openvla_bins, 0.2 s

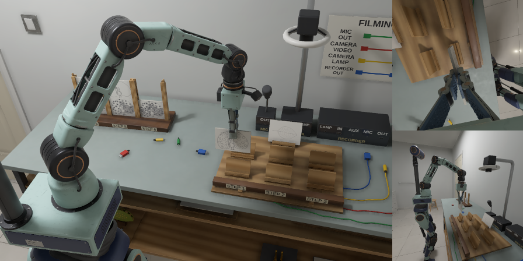R 128 7 1332, 6 81 58, -27 58 -77, 4. Base. Camera 1021, -5 -79 -61

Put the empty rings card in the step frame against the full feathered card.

103 102 137 134 128 127 0 128 128 128
